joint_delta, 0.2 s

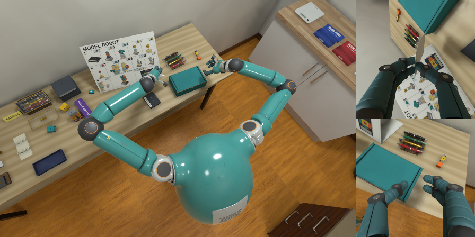R joints 83 90 -41 121 78 -62 112, 575 -243 927, 59 26 -77, 54 -83 14, 31, tips 0 -24 146, 12 24 147, -12 23 146. L joints 139 75 -96 117 73 -43 36, 599 73 991, 62 -43 -65, -37 58 -73, 0, tips 0 7 145, 12 -6 146, -12 -6 146. Torso joints 351. Base. Camera 20 240 1877, 30 -19 -94, -36 -93 7

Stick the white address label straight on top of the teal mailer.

R499500500500500501499501t500500500i500500499m500500500 L491426511455537538438500t500493497i500505498m500507497 B500500500
